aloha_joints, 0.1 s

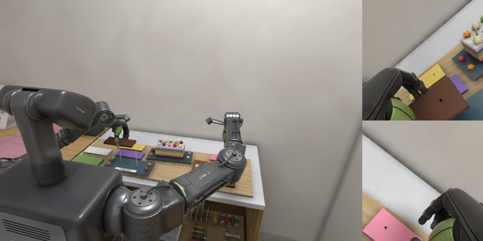R joints 87 39 -76 45 76 -61 6, 698 -382 950, 0 0 -100, 100 1 0, 13, tips 15 27 124, 15 66 125, 7 44 74, -10 40 66, -22 39 59. L joints 70 26 -49 103 42 -104 50, 543 116 994, 0 1 -100, -100 2 0, 52, tips 15 -12 125, 24 -80 125, 7 -80 125, -10 -42 56, -22 -42 51. Torso joints 363. Base. Camera -303 -392 1536, 88 22 -42, 24 -97 1
[1.214, 0.462, -0.850, 1.797, 0.736, -1.811, 0.871, 0.55, 0.015, -0.012, 0.125, 0.024, -0.080, 0.125, 0.007, -0.080, 0.125, -0.010, -0.042, 0.056, -0.022, -0.042, 0.051, 1.525, 0.680, -1.321, 0.786, 1.330, -1.056, 0.097, 0.13, 0.015, 0.027, 0.124, 0.015, 0.066, 0.125, 0.007, 0.044, 0.074, -0.010, 0.040, 0.066, -0.022, 0.039, 0.059, 0.363, 0.000, 0.000, 0.000]

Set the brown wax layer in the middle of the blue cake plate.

[1.282, 0.427, -0.959, 1.868, 0.782, -1.854, 1.018, 0.39, 0.018, -0.040, 0.119, 0.023, -0.065, 0.123, 0.006, -0.066, 0.122, -0.011, -0.042, 0.056, -0.022, -0.042, 0.051, 1.523, 0.680, -1.321, 0.788, 1.330, -1.054, 0.098, 0.14, 0.015, 0.027, 0.124, 0.016, 0.065, 0.125, 0.006, 0.044, 0.074, -0.010, 0.040, 0.065, -0.021, 0.039, 0.059, 0.364, 0.000, 0.000, 0.000]
